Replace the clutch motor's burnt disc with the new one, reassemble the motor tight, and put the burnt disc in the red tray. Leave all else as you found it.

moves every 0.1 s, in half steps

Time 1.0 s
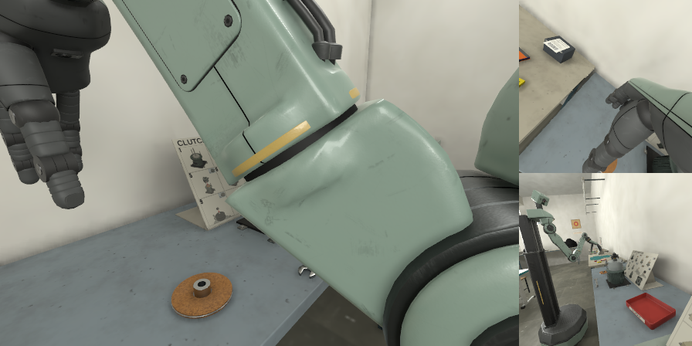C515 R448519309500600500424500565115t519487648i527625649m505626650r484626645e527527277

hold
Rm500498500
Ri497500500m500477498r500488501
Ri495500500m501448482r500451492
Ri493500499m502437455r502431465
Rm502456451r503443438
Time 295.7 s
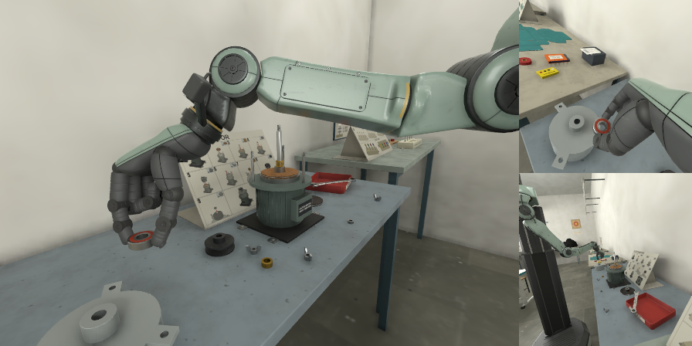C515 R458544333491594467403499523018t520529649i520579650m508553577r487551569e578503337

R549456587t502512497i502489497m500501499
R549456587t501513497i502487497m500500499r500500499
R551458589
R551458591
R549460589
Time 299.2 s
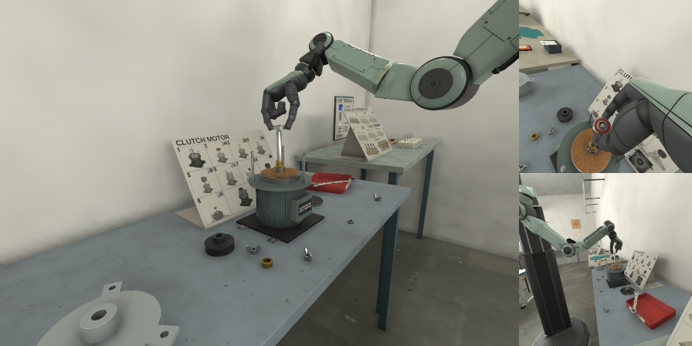C515 R514515431492594467403500523019t520529649i521579650m508554578r487551569e596495384

R500510500
R500510500
hold
hold
hold
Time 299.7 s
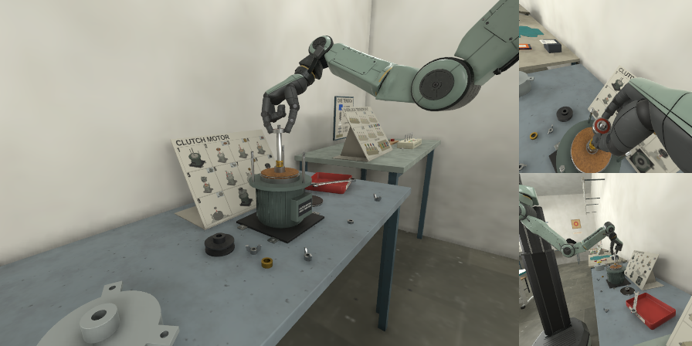C515 R514517431492594467403500523019t520529649i521579650m508554578r487551569e597496383

R500512498
R502524498
R500534500
R500540500
R500546500
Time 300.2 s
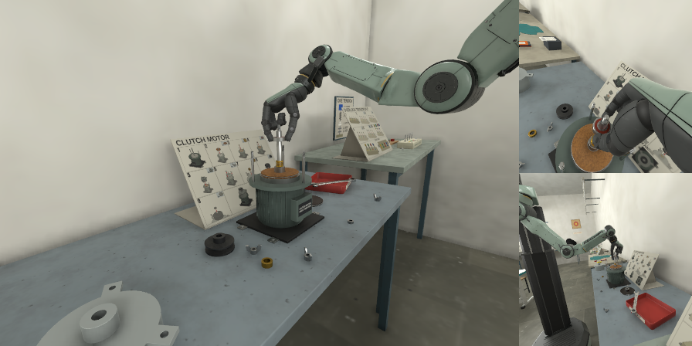C515 R514524431492594466403500523019t520529649i521579650m508554578r487551569e598498382

R500550500
R500546500
R502536498t500507499i501492498
R502524500t500509499i501491498m500500499r500500499
R500516500t500506499i501494498
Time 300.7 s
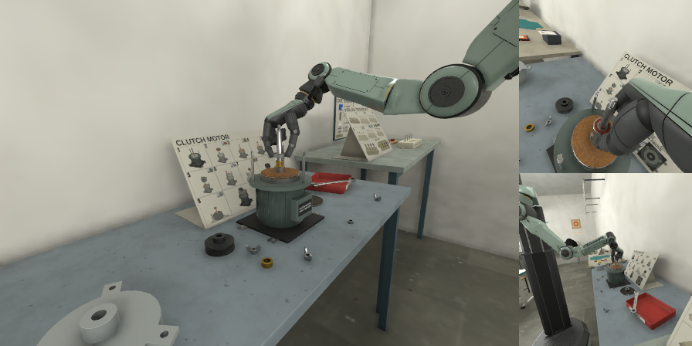C515 R514535431492594466403500523019t520529649i521579650m508554578r487551569e599500380

R500512500m500499500
R500510500m500500501r500499501
R500506500
hold
hold
Rt500503500i500497500
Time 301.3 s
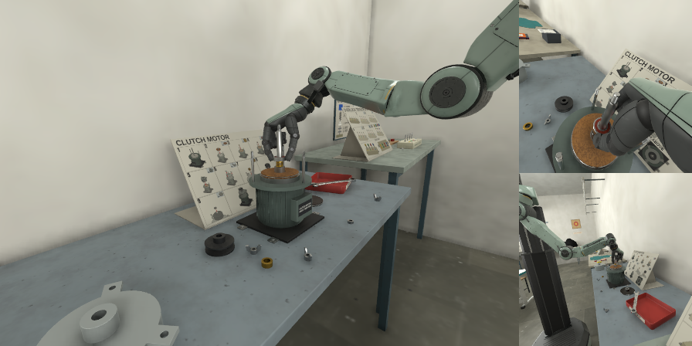C515 R514537431492594467403500523019t520529649i521579650m508554578r487550570e599500380

Rt500499500i500499500
Ri500501500
Rt500499500
Rt500499500i500501500
Ri500501500
Rt500495500i499505500
Rt500493500i499509500m500499505r500499505
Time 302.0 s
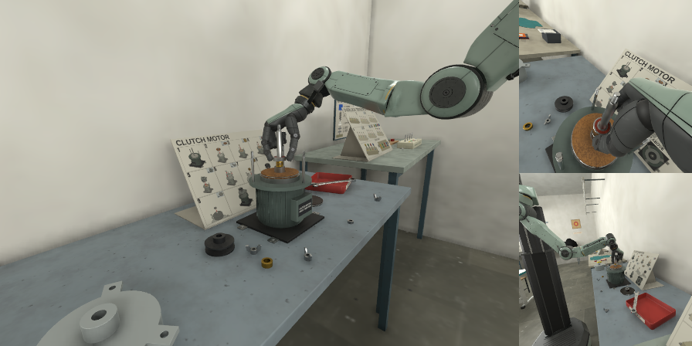C515 R514537431492594467403500523026t519524649i520584650m508554578r487550570e599500380

Rt500493500i499510500m500500507r500499507
Rt500497500m500500507r500499507
Rt500499500m500499506r500499505
hold
Rm500500503
Rr500500501
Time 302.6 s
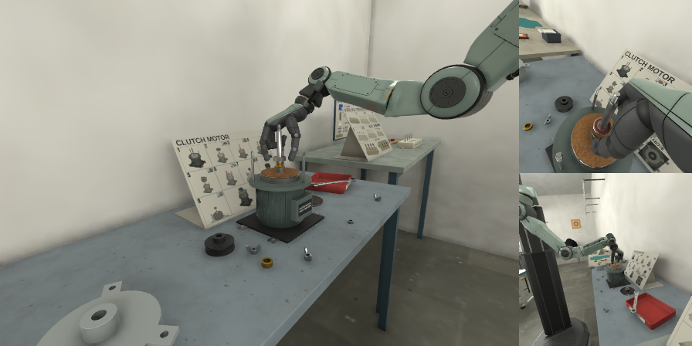C515 R514537431492594467403500523034t519520649i519592650m508553589r487548579e599500380

hold
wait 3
R500494500
R500484500
R500474500
R500468500
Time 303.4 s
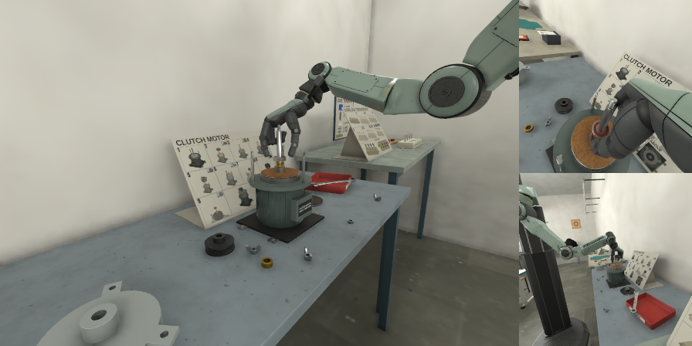C515 R514533431492594467403500523034t519520649i519592650m508553590r487548580e599499380

R500452500
R500428500
R500410500
R500400498
R500418500
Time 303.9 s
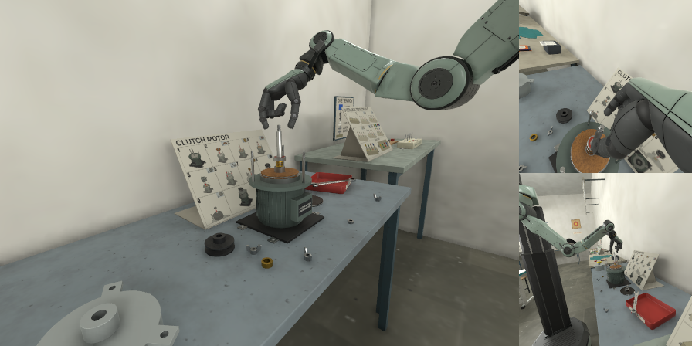C515 R514511431492594467403499523034t519520649i519592650m508553590r487548580e596495384

R502462500
hold
hold
hold
Rt500499500i500502500m500500501
Rt500492501i502510501m499501513
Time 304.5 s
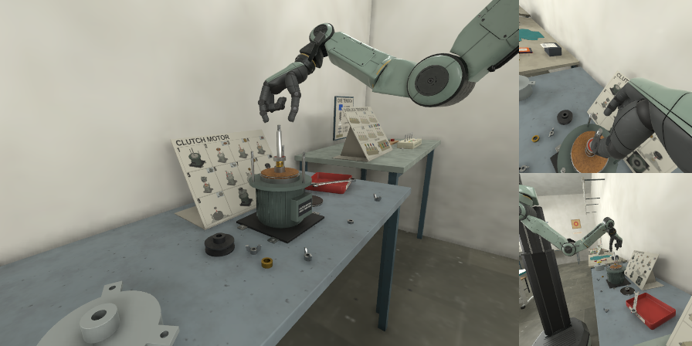C515 R514509431492594467403500523035t519519649i519593650m508553590r487548580e595494385

Rt500481501i505517501m498516540
Rt500474500i509525500m499543554
Rt500477497i507522498m501566541
Ri506513498m502549517
Rm501530502
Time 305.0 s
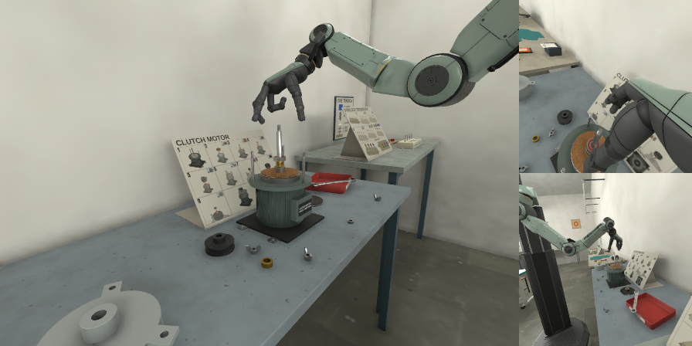C515 R514509431492594467403500523111t519489648i529624650m508614650r487548580e595494385

hold
hold
hold
R474514454504500499500t500508502i500499500m500498500
R447528408508500499500t500511502i500495500m500494500
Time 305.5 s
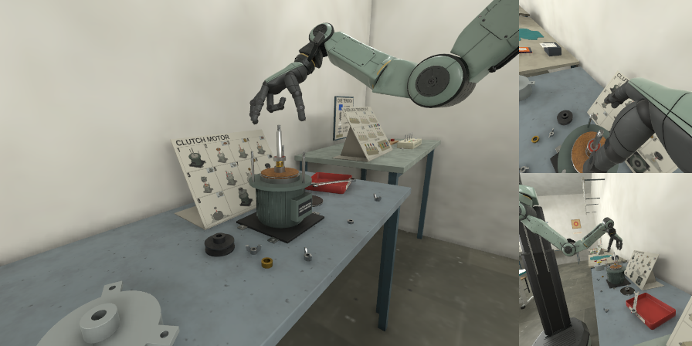C515 R512510427492594468403500523115t519489648i530622650m508625650r487548580e594495383

R438534387508498497500t501513501i500493500m500491500
R440532389508500497500t500511500i500494498m500490500
R441534394508500499500t500510500m500490500
R441536396508500499500t500510500i501495499m500490500
R441536398508500499500t500511500i501493500m500490500
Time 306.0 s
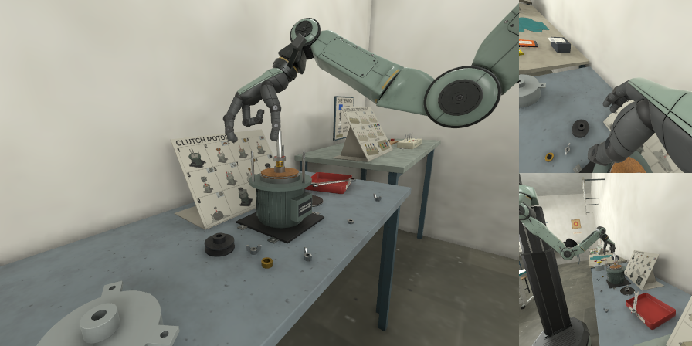C515 R495520398495597476403501523083t519508649i530611650m508609650r487548580e590503364

R441536394508500499500t500510500i500490500m500489500
R441534394508500499500t500502500i500490500m500489500
R441534396508500499500t500502500i500490500m500495500
R443536396508500499500t500502500i500495500m500495500
R443538396510500499500i500496500
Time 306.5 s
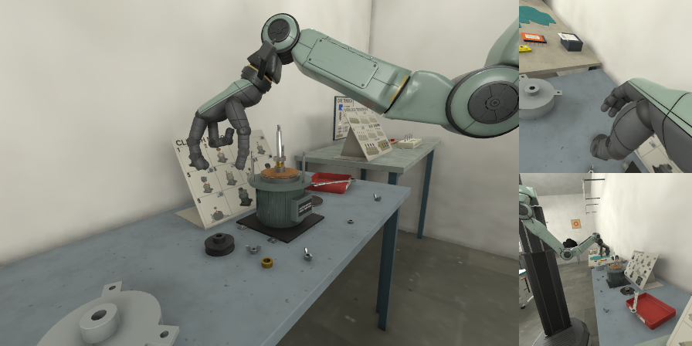C515 R478530369497599484403501523060t519517649i531596650m508596650r487548580e585505348

R441538396510500501500t500502500
R441538396508500501500t501512499i499493500m500494499r500500497
R443540398508500499500t500501500i500499500m500499500r500500501
R443540398508500499500i500501500m501502500r500500501
R441542398508500501500
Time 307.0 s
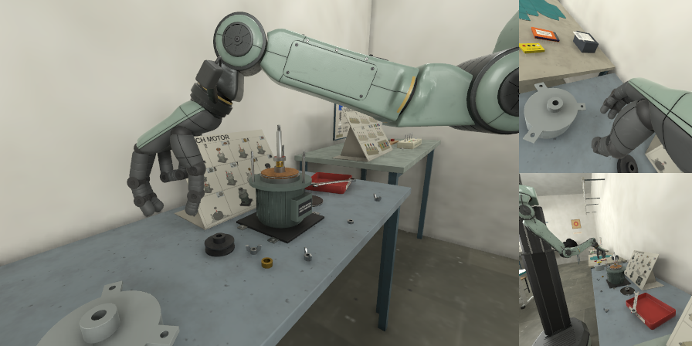C515 R464540343499600491403501523050t520523649i530592650m508591650r487548579e577502335

R442544400508500501500
R451542411508500501500t500499500
R459538426506500501500
R470532448504500501500
R480526467504500501500
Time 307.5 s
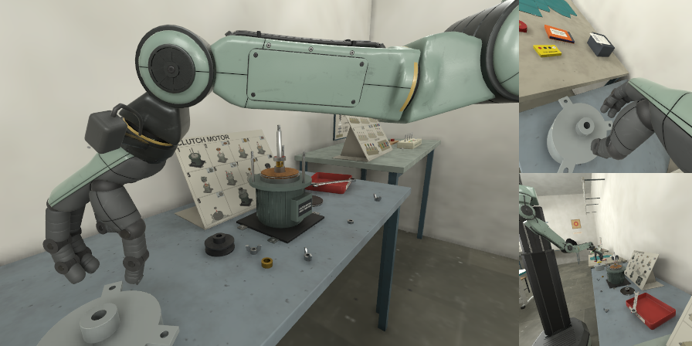C515 R450551319500600498402501522056t519519649i531593650m509594650r487548580e565492323

R488526482
R495526493
R500516500
hold
hold
